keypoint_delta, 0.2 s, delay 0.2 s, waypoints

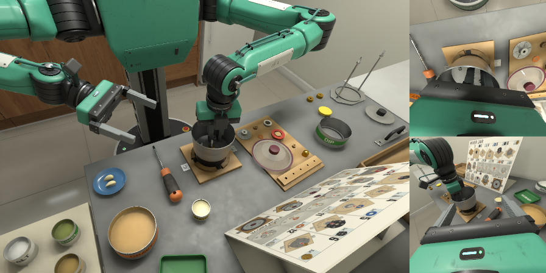R -126 368 381, 94 26 -23, -23 0 -97, 110. L 57 488 445, 0 100 0, 99 0 16, 15. Base. Camera 550, 4 74 67, 100 -6 0

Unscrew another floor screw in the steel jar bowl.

R500499500499500500499502500 L499489499506500496496500503 B500500500
